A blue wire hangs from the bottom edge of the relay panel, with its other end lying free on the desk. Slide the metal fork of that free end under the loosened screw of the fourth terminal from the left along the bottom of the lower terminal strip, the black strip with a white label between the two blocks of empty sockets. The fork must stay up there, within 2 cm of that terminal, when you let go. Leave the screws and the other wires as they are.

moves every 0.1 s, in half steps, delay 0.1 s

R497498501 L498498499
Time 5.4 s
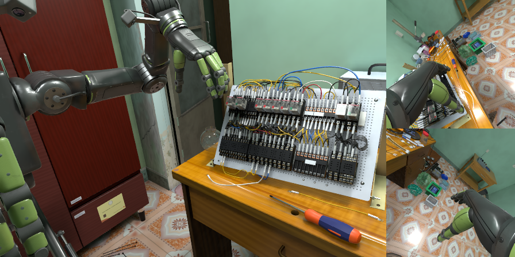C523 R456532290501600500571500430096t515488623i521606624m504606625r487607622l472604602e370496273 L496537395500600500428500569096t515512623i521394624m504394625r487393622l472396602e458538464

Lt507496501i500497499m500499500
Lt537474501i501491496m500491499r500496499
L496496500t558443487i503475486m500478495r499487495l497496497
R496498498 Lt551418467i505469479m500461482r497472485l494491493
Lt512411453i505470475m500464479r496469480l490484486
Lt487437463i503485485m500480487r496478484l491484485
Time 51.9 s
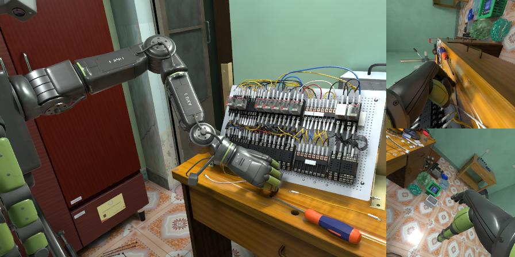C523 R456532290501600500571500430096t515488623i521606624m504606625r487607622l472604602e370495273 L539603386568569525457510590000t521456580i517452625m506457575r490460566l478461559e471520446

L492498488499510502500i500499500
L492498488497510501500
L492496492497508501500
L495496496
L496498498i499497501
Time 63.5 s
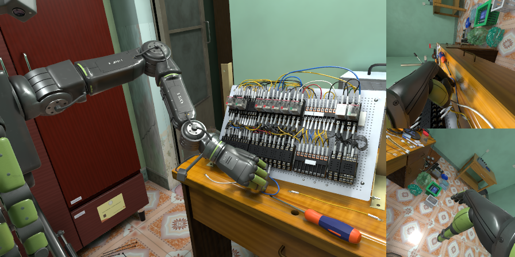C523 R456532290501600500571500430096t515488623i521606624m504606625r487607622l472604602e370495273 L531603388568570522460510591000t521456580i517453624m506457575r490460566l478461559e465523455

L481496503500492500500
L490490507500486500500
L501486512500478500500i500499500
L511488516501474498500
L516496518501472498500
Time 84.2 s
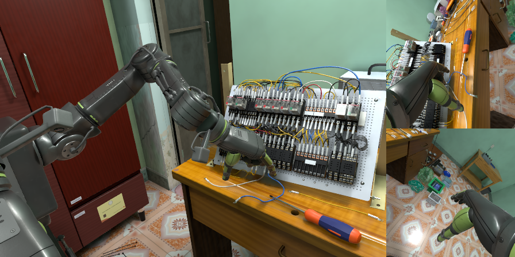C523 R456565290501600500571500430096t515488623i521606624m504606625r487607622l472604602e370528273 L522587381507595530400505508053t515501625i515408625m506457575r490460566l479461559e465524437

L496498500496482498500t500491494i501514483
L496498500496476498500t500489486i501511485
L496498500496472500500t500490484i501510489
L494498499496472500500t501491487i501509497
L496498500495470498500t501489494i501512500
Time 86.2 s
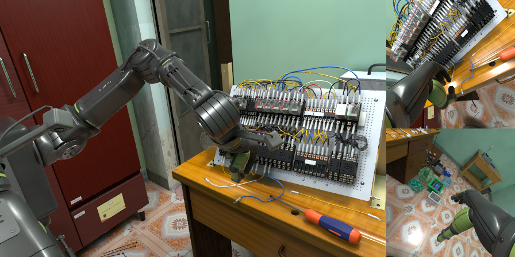C523 R456565290501600500571500430096t515488623i521606624m504606625r487607622l472604602e370528273 L518589380489599508445500417003t518467606i518441607m506456574r490460566l478461560e469521417

L494506499499470497500
L496508500497470497500
L497508503497470497500
L497508503499470497500
L495508502499470497500
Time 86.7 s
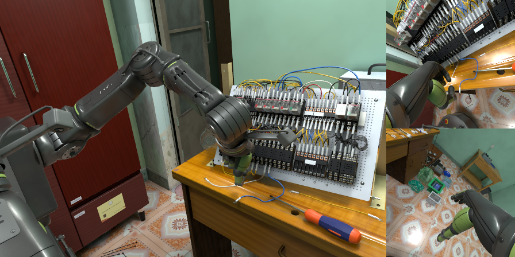C523 R456565290501600500571500430096t515488623i521606624m504606625r487607622l472604602e370528273 L517592381490599503471500404003t518466606i518440608m506457575r490460566l478461560e470522413

L493508501499470497500
L496506500499472497500
L496508500499472497500
L495508502497470497500
L495508502497470497500
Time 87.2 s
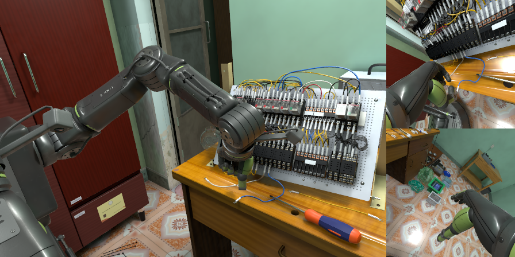C523 R456565290501600500571500430096t515488623i521606624m504606625r487607622l472604602e370528273 L517594380492600499499499400003t518466606i518440608m506457575r490460566l478461560e472525410

L495508502499470497500
L495508502499470497500
L495506502499472497500
L495506502499472497500
L496508500497472497500
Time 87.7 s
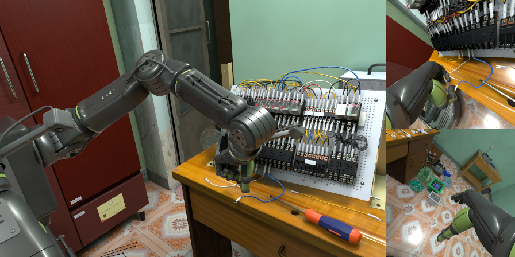C523 R456565290501600500571500430096t515488623i521606624m504606625r487607622l472604602e370528273 L516597381496600496526497404003t518466606i518440608m506457575r490460566l478461560e473527409

L496508500499474497500
L496506500499478497500
L496502500499482497500
L496500500499486497500
L497500501498492499500e505510504
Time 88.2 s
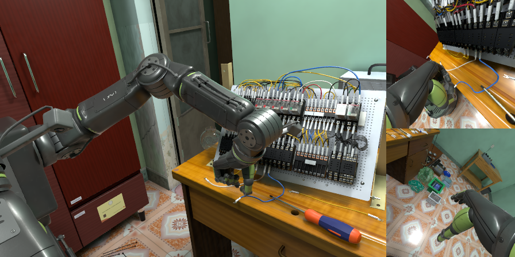C523 R456565290501600500571500430096t515488623i521606624m504606625r487607622l472604602e370528273 L515599381499600494545495411003t518466606i518440608m506457575r490460566l478461560e474529408

L497500501500496500500
L497498501500498500500
hold
hold
hold
L496506500498500499500
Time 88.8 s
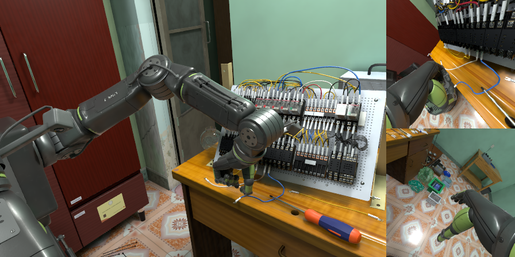C523 R456565290501600500571500430096t515488623i521606624m504606625r487607622l472604602e370528273 L515600381499600494546495412003t518466606i518440608m506457575r490460566l478461560e474530409

L494514499496500498500
L492518499494500499500
L491518500494500499500
L493516501
L494510499496500498500
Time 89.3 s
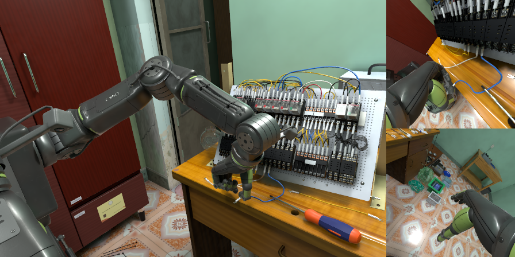C523 R456565290501600500571500430096t515488623i521606624m504606625r487607622l472604602e370528273 L514604381500599490546491412003t518466606i518440608m506457575r490460566l478461560e475531412

hold
hold
hold
hold
L498500499
L501502498
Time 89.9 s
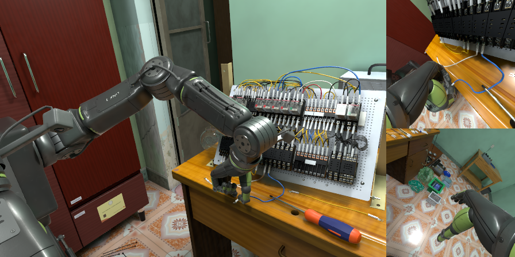C523 R456565290501600500571500430096t515488623i521606624m504606625r487607622l472604602e370528273 L514605380500599488546490412003t518466606i518440608m506457575r490460566l478461560e475531412

L501504498
L499504497
L498506499
L497496501
L498496499
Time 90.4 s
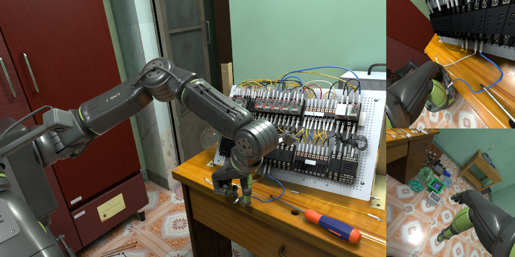C523 R456565290501600500571500430096t515488623i521606624m504606625r487607622l472604602e370528273 L514607380500599489546490412003t518466606i518440607m506457575r490460566l478461560e475532412

Li500500501
hold
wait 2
Lt500497500i500503500
Lt500496500i500505500
Lt500496500
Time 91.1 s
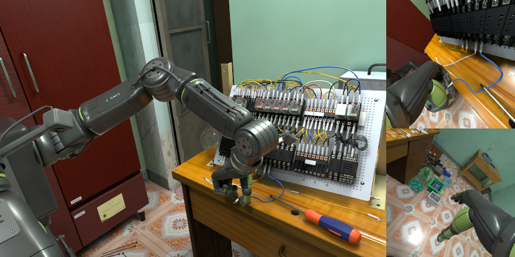C523 R456565290501600500571500430096t515488623i521606624m504606625r487607622l472604602e370528273 L514607380500599489546490412000t518464606i518442608m506457575r490460566l478461560e475532412

L497498501i501505500
Lt500498500i501505500
hold
Lt500502499i500500499
Lt500499498i500502498m500500498r500500498l501500498
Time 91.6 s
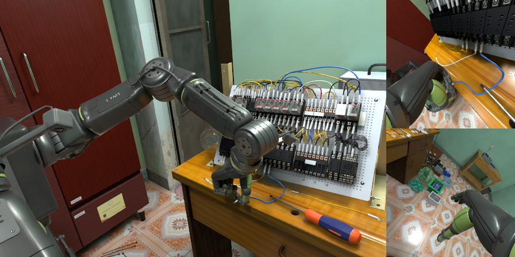C523 R456565290501600500571500430096t515488623i521606624m504606625r487607622l472604602e370528273 L514607380500599489546490412000t518463607i519447608m506457575r490460566l478461560e475532412

Lt500498498m500500497r500500497
Lt500496499i500504499m500500497l501500497
Lm500500497r500500497
L496498500m500500497r500500497l501500497
Lt501496498i501504498m500500497r500500497
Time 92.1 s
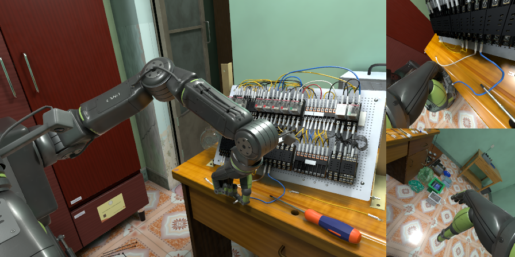C523 R456565290501600500571500430096t515488623i521606624m504606625r487607622l472604602e370528273 L514607380500599489546490412000t517463607i519448608m507456570r490460562l479461556e475532412

Lt501495497m500500497r500500497l500500498
Lm500500497l500499498
hold
Lm500500497r500499498
Lm500499498l500499499
hold
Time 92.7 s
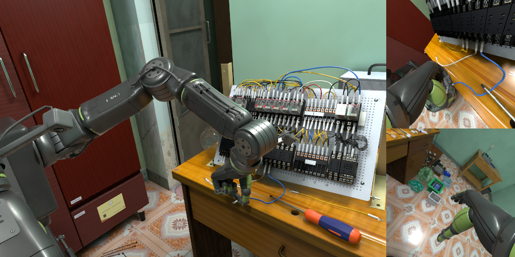C523 R456565290501600500571500430096t515488623i521606624m504606625r487607622l472604602e370528273 L514607380500599489546490412000t517463607i520448608m507456565r490460558l479459553e475532412

hold
L499492502t501494497r499499499
L498486504502504501500i500504498m500500499l500499499
L493484510504514502500t501493496i501505497
L487486518503524503500m500500498r500499499
L486488527503528503500l500500499
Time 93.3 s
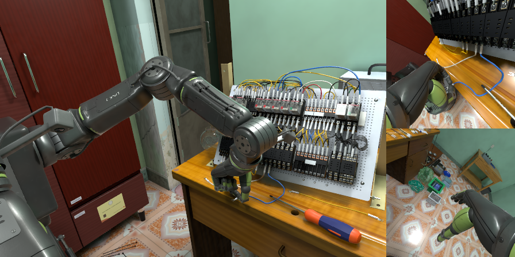C523 R456565290501600500571500430096t515488623i521606624m504606625r487607622l472604602e370528273 L513605382498600490540492409000t517463607i519448608m507455564r490459557l478458552e474530414

L488490527505530502500
L487490525506530501500r500499499
L488488521506532501500
L489488519506532501500
L489488519507530499500
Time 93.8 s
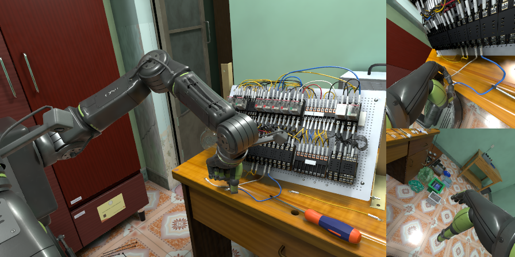C523 R456565290501600500571500430096t515488623i521606624m504606625r487607622l472604602e370528273 L511602389494600496512497401000t517463607i520448608m507455563r490457556l478458551e472527421

L491490516505522498500
L493492510503514499500
L496496505503508499500
hold
hold
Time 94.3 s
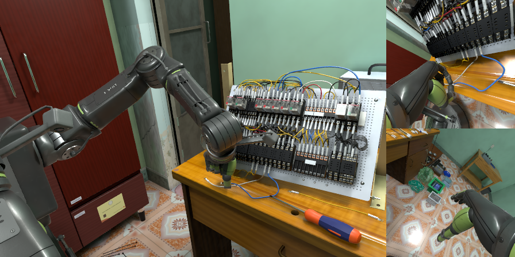C523 R456565290501600500571500430096t515488623i521606624m504606625r487607622l472604602e370528273 L509601392495600500496500400000t517463607i520448608m507455563r490457556l478458551e470525424

L497494501500504500500t501492495
L499490502499508502500t502490494i501507496
L501484503499514502500
L503480503502520501500i500508496
L502476505502526501500t500493497
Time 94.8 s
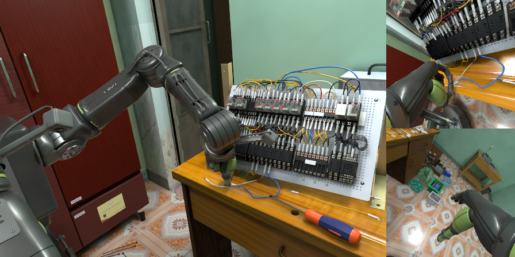C523 R456565290501600500571500430096t515488623i521606624m504606625r487607622l472604602e370528273 L510599392494600501488500401000t518460605i523450606m507455563r490457556l478458551e469524425

L502474505501528503500
L503482503499518502500
Lt501492497
Lt501492496
hold
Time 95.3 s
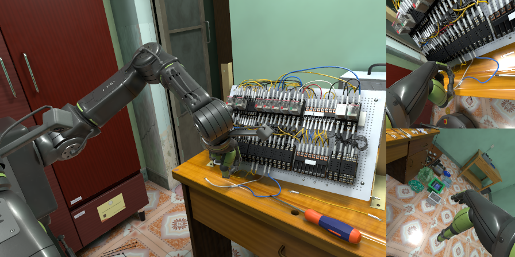C523 R456565290501600500571500430096t515488623i521606624m504606625r487607622l472604602e370528273 L511595393493600502473500404000t518459606i524451607m507455563r490457556l478458551e468523428

L498498499500496500500t501495497i497504497m500500501r500500501l500500501
L501502498500492500500t500501499i495496499m500501506r500501502
L506508496498484499500t500507501i495489501r500501505l501503505
L511512496498476499500t500509502i496489501m500502508r500502508l501502505
L511514494498474499500t500507501m499500506
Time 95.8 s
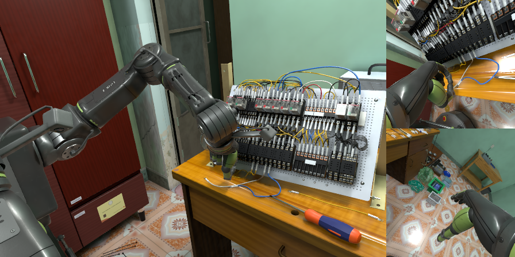C523 R456565290501600500571500430096t515488623i521606624m504606625r487607622l472604602e370528273 L512597393493600501482499402000t517463606i519444607m507457568r490459560l478460554e469524425

L510514493498476499500t500503500m499500505r500501505l500500502
L506512496498478499500m500499503l500500502
L503508499498482499500
L502508501498486499500l500500502
L500510500498490499500l501500501
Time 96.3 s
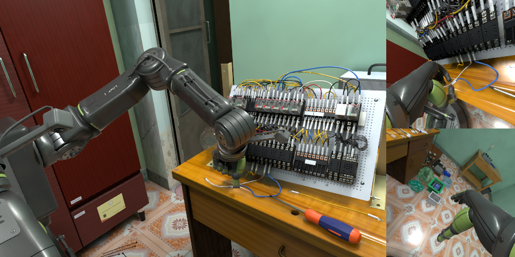C523 R456565290501600500571500430096t515488623i521606624m504606625r487607622l472604602e370528273 L514601392493600498502498400005t517467606i518438608m506457574r490460566l478460558e472527421

L498510499498490499500l501500501
L497506501498492499500
L497502501
hold
hold
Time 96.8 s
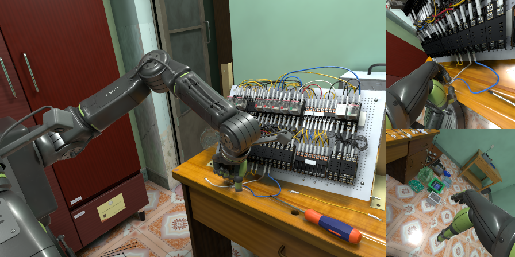C523 R456565290501600500571500430096t515488623i521606624m504606625r487607622l472604602e370528273 L515603392494600496508497400005t517467606i518439608m507456574r490460566l479461559e472528420

hold
L498500499
L499504497t500499500
L497508497
L497508497
L498508499
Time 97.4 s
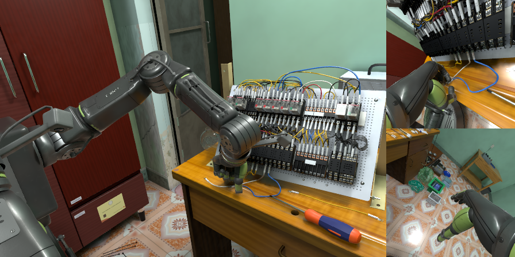C523 R456565290501600500571500430096t515488623i521606624m504606625r487607622l472604602e370528273 L515605391494600496508497400004t517467606i518439608m507456574r490460566l479461559e473529420

L497506501
L497496501
hold
Li499500500
hold
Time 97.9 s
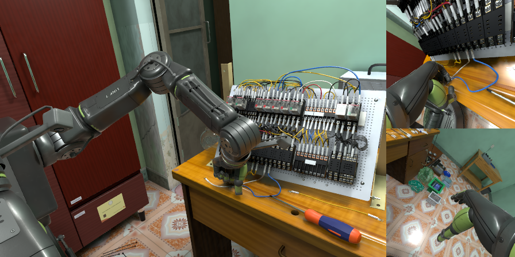C523 R456565290501600500571500430096t515488623i521606624m504606625r487607622l472604602e370528273 L515606391494600496508497400004t517466606i518439608m507456574r490460566l479461559e473529420

hold
hold
hold
hold
L498498499
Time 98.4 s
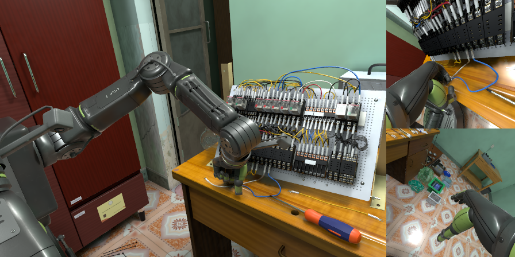C523 R456565290501600500571500430096t515488623i521606624m504606625r487607622l472604602e370528273 L515606391494600496508497400004t517466606i518439608m507456574r490460566l479461559e473529420

L499498497
L498498495
L498498490
L497498488
L498498486
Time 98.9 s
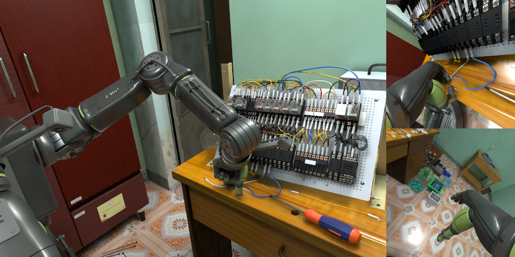C523 R456565290501600500571500430096t515488623i521606624m504606625r487607622l472604602e370528273 L515606389494600496508497400004t517466606i518439608m507456574r490460566l479461559e473529418

L498498486
L499498488
L500496491
L498494495
L496492498
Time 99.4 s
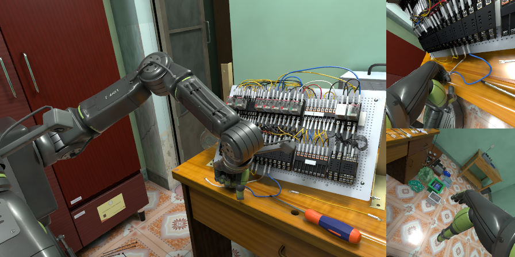C523 R456565290501600500571500430096t515488623i521606624m504606625r487607622l472604602e370528273 L515606386494600496508497400004t517466606i518439608m507456574r490460566l479461559e473529415

L498490505
L498492510
L497496512
L497496512
hold
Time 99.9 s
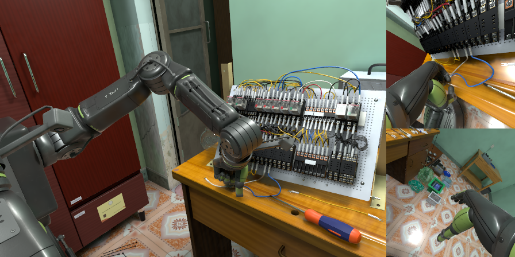C523 R456565290501600500571500430096t515488623i521606624m504606625r487607622l472604602e370528273 L515605389494600496508497400004t517466606i518439608m507456574r490460566l479461559e473528418

hold
hold
L497498503
L497498507
L498498510
L497496512
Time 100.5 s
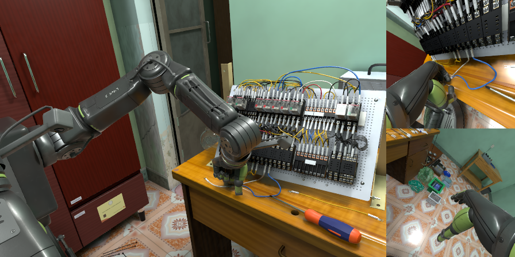C523 R456565290501600500571500430096t515488623i521606624m504606625r487607622l472604602e370528273 L514605390494600496508497400004t517466606i518439608m507456574r490460566l479461559e473528419

L497496512
L497498512
L497498512
L497498512
L498498510
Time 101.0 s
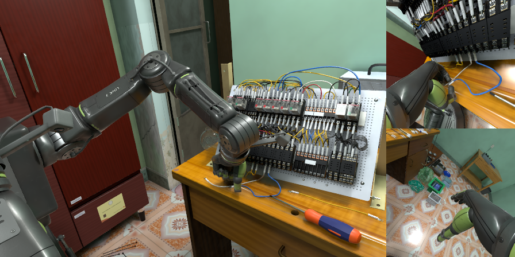C523 R456565290501600500571500430096t515488623i521606624m504606625r487607622l472604602e370528273 L514605394494600496508497400004t517466606i518439608m507456574r490460566l479461559e472528422

L499502506
L498504504
L497506501
L498506499
L498504499
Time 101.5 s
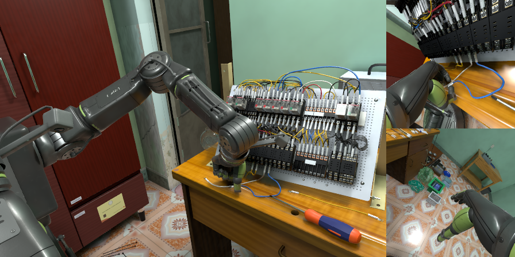C523 R456565290501600500571500430096t515488623i521606624m504606625r487607622l472604602e370528273 L514607394494600496508497400004t517466606i518439608m507456574r490460566l479461559e472529422

hold
L498498499
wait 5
L497494501
L497492501
L496492498
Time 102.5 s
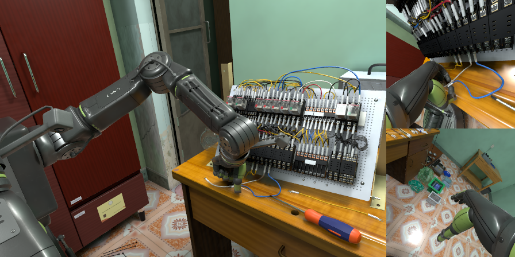C523 R456565290501600500571500430096t515488623i521606624m504606625r487607622l472604602e370528273 L514606394494600496508497400004t517466606i518439608m507456574r490460566l479461559e472529423

L497494497
L498496495
L499498493
L500498491
L500496491
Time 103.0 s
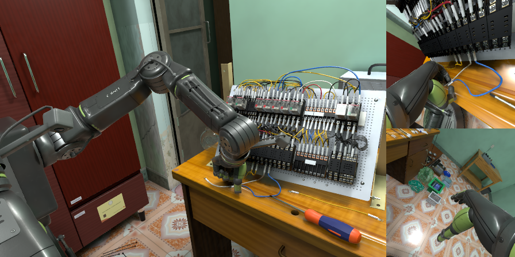C523 R456565290501600500571500430096t515488623i521606624m504606625r487607622l472604602e370528273 L515606393494600496508497400004t517466606i518439608m507456574r490460566l479461559e473529421

L499496493i500501500
L498498495
hold
hold
hold
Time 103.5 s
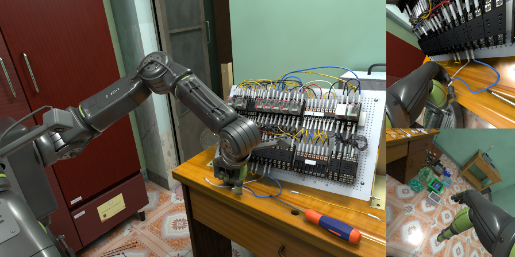C523 R456565290501600500571500430096t515488623i521606624m504606625r487607622l472604602e370528273 L515606392494600496508497400004t517466606i518439608m507456574r490460566l479461559e473529420

hold
L499496497500490500500
L501496494500480500500
L501498492502474501500
L501498492502474501500
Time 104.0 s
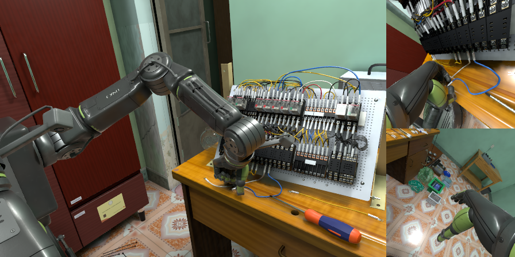C523 R456565290501600500571500430096t515488623i521606624m504606625r487607622l472604602e370528273 L515606391494600496521497402004t517466606i518439608m507456574r490460566l479461559e474530417

L501498492502476501500
L501498494502480501500
L500498496
L499498497
hold
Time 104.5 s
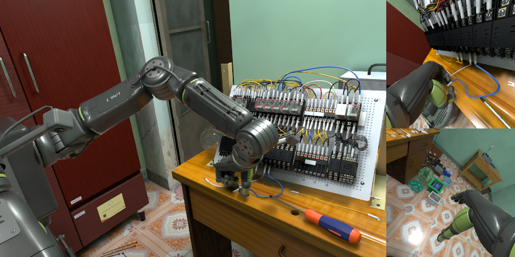C523 R456565290501600500571500430096t515488623i521606624m504606625r487607622l472604602e370528273 L516606389494600496534499406004t517466606i518439608m507456574r490460566l479461559e475531413

hold
L498496499500498500500
L496496498500494500500
L495498498500488500500
L496498498501486498500
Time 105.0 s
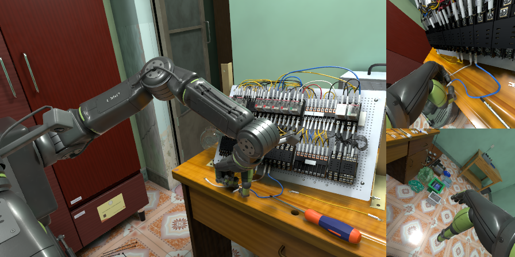C523 R456565290501600500571500430096t515488623i521606624m504606625r487607622l472604602e370528273 L516606389494600496539499408004t517466606i518439608m507456574r490460566l479461559e475532413

L496498498501488498500
L496500498500492500500
hold
L497500501
hold
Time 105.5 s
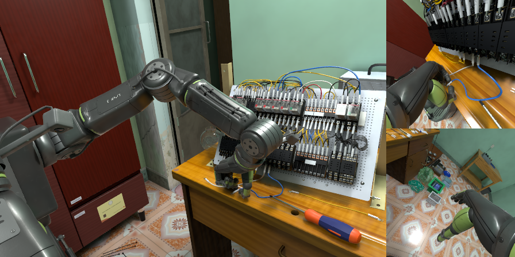C523 R456565290501600500571500430096t515488623i521606624m504606625r487607622l472604602e370528273 L515607388494600496544499410003t517466606i518440608m507456574r490460566l479461559e475532412

L497500501
hold
L498498499
hold
Li500499500
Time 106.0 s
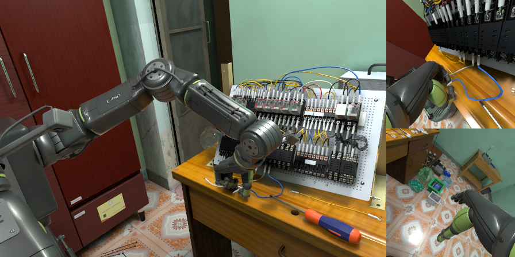C523 R456565290501600500571500430096t515488623i521606624m504606625r487607622l472604602e370528273 L515607388494600496544499410003t517466606i518440608m507456574r490460566l479461559e475532412

hold
Li500499501
hold
hold
hold
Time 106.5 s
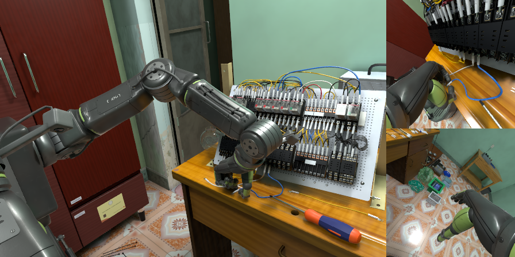C523 R456565290501600500571500430096t515488623i521606624m504606625r487607622l472604602e370528273 L515607388494600496544499410004t517466606i518439608m507456574r490460566l479461559e475532412

L497498501503498499500
L498500499510494498500
L498500499512494499500
hold
hold
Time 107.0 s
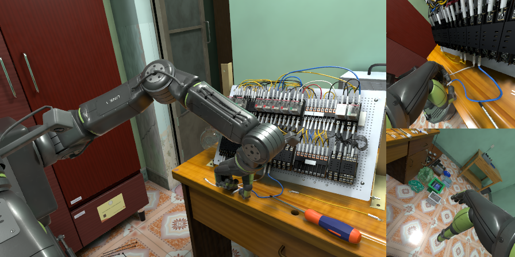C523 R456565290501600500571500430096t515488623i521606624m504606625r487607622l472604602e370528273 L515607388495600502547504412004t517466606i518439608m507456574r490460566l479461559e476533409

hold
hold
Lt500496500i500505500
hold
hold
L498500499t500498500i500505500
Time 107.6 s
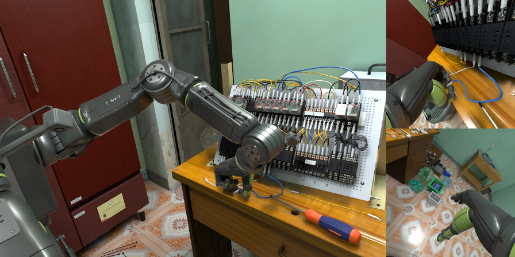C523 R456565290501600500571500430096t515488623i521606624m504606625r487607622l472604602e370528273 L515607389495600502547504412000t517463606i519443608m507456574r490460566l479461559e476533409

hold
Lt500499500i500504500
Lt500502500i500501500
Lt501499499i501502499m500500498r500500498l500500499
L498498499t501498498i501502498m500500497r500500497l500500497
